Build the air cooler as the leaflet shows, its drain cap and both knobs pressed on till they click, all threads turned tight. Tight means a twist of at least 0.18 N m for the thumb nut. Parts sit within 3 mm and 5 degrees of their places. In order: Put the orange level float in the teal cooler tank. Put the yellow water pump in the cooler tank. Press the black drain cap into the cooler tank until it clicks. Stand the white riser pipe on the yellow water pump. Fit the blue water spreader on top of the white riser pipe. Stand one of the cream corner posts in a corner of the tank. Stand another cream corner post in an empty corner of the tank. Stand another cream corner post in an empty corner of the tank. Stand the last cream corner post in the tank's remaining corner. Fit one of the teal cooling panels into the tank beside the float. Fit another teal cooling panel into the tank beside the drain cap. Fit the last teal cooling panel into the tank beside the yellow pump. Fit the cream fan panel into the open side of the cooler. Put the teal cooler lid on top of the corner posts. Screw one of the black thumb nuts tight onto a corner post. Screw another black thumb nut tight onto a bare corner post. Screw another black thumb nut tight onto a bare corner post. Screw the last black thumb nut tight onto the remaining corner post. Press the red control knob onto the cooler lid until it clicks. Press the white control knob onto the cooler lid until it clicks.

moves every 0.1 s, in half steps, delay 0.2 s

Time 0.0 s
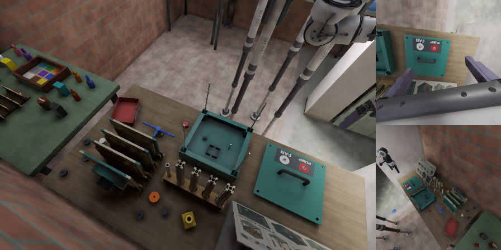C558 R634616320500600499599500488110e704574376

hold
R500494500
R500484500e500484500
R500472500e500470500
R500472500e500470500
R500486500e500482500
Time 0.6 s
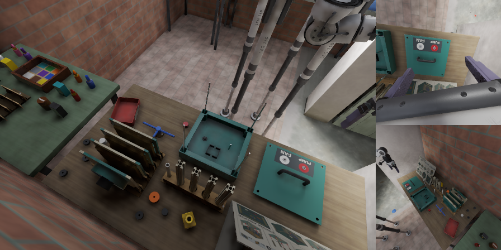C558 R634613320500600499599500488110e704570376

R500496500e500494500
hold
hold
R500480500
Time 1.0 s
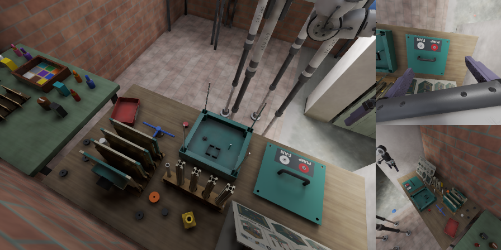C558 R634611320500600499599500488110e704568376

R500460500
R500450500
R500456500503500500500
R500474500
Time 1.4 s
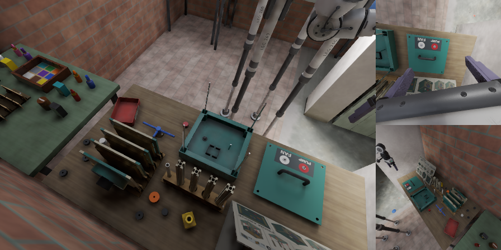C558 R634604320500600499599500488110e703565376

R500490500
hold
hold
hold
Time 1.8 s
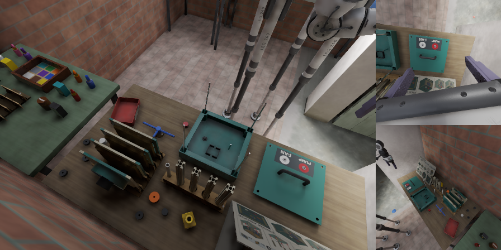C558 R634601321500600500599500488110e702564376

B505501497
B515503491
B526505485
B537507479
B546508474
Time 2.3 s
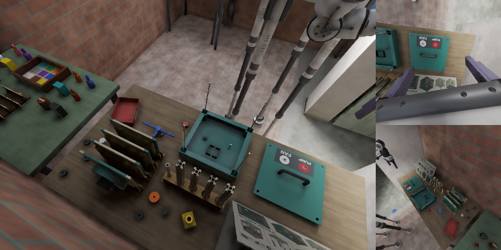C558 R630601316500600500599500486110e700564369

B554509469
B560510465
B565511462
B568512461
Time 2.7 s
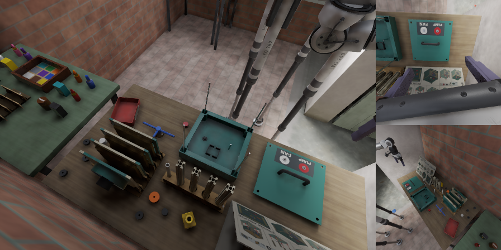C558 R614601292500600500597500476110e691564342

B569512460
B568511460
B566510462
B561510465
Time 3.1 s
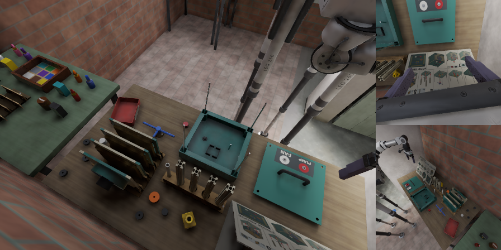C558 R596601269500600500594500466110e675564308

B555510468
B548509471
B540507477
B530505483
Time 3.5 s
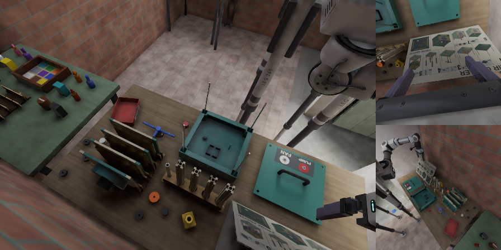C558 R576601250500600500590500457110e659564281

B519503489
B508502494
hold
hold
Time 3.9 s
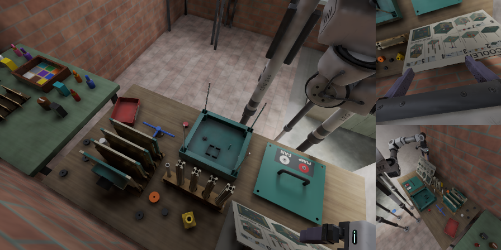C558 R568601243500600501589500454110e652564271

hold
hold
hold
hold
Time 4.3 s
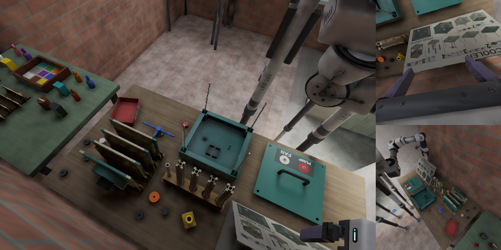C558 R568601244500600500589500454110e652564272

R497484503
R490470504500502500460
R474474510500506500460
R458494519500512500460
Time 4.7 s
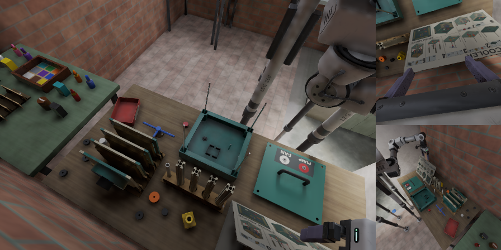C558 R567598244500600500589500454110e651562271

R436516528500518500500
R421532535500520500460
R409540540500522500467
R405542541499524501500
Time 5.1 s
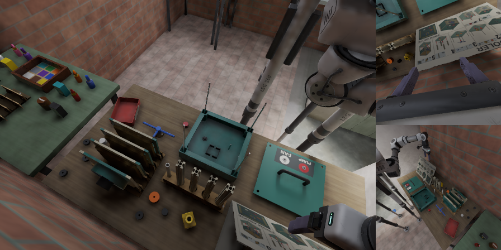C558 R555600250500600500583500444074e642562266

R403542542499526501500
R405542544500526500500e413504474
R406542543500524500500e410508476
R406540543501524501500e409514480
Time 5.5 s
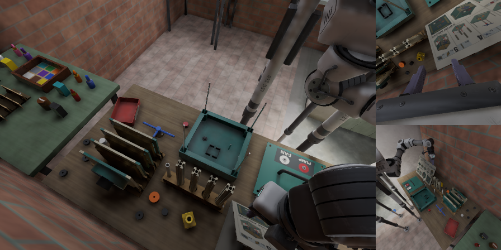C558 R535609258500600500571500430056e625564259

R403540542501524501500
R405542541500524500500
R405542541499526501500
R406542543500526503500
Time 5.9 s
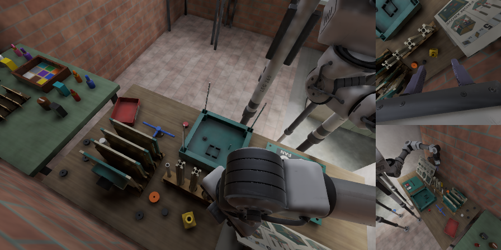C558 R515617267501600500558500418056e604567255

R406542543501524501500
R406542543500524500500
R403542542499524501500
R406544543499524501500
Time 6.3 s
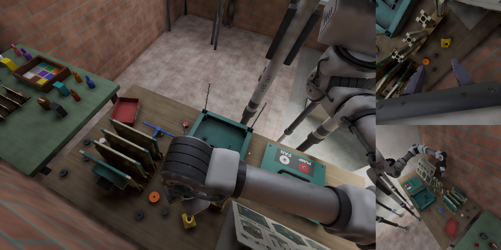C558 R492627277501600500540500408056e583572256

R415556537499522501500
R425570534501520501500
R445584523501514501500
R467588514500508500500
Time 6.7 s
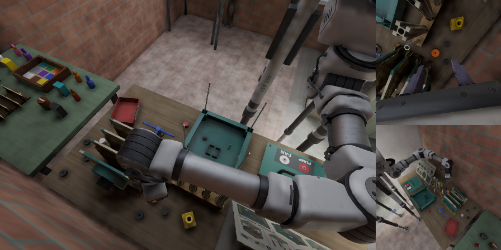C558 R477638284500600500527500404056e565579262

R484574506499504501500
R494550503
R500524500
hold
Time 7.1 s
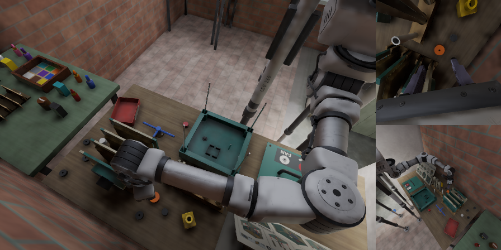C558 R472653286500600500523499403056e559587264

R501502499
hold
R500500500
hold
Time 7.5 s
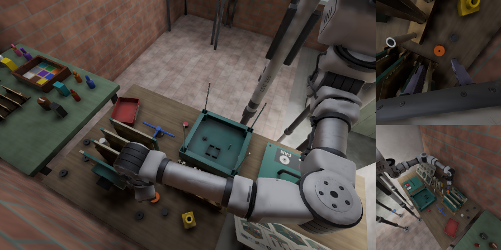C558 R472654286500600500523500403056e560587263

hold
R500498500
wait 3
R500486500
R500478500
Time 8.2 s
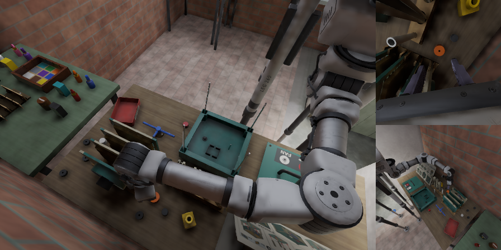C558 R472654286500600500523500403056e560587263

R500494500
R499524499
R497556497
R499578496
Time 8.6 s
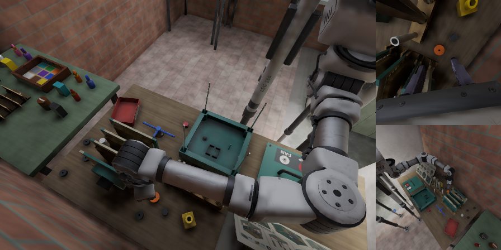C558 R472653285500600500523500403056e560587263

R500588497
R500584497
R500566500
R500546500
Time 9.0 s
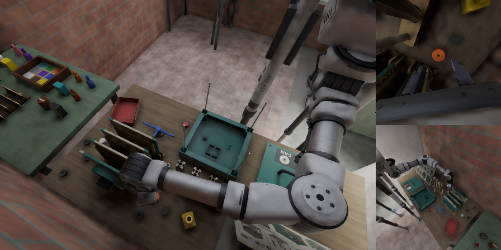C558 R472670285500600500523500403056e558596264

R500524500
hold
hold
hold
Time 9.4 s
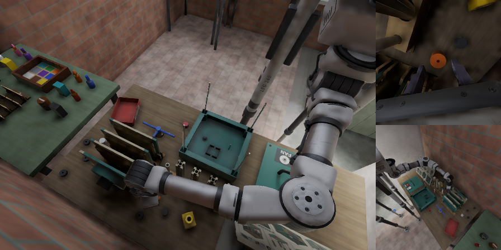C558 R472677285500600500523500403056e558599265

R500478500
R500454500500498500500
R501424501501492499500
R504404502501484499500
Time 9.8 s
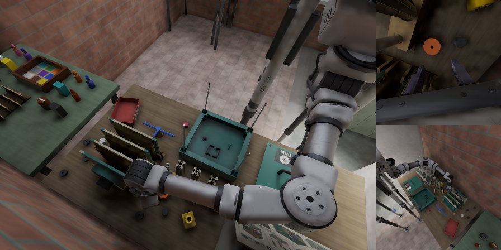C558 R472672285500600499523500403056e558596264

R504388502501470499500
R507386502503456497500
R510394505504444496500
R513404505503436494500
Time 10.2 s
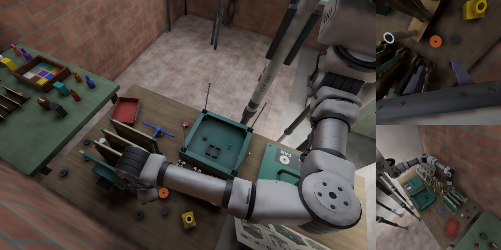C558 R473648285501600502547501412056e560585263

R513412505502430493500
R513414505502428493500
R513416505502430493500
R511418503502430493500
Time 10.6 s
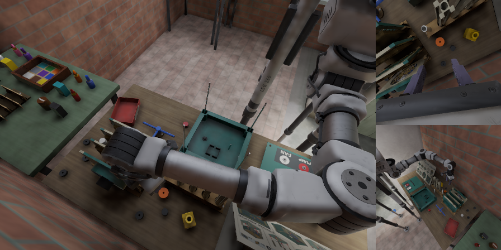C558 R476629287503600505584500446056e562575264

R511422503502430493500
R511428503500428492500
R510444505500428492500
R507460505498430491500
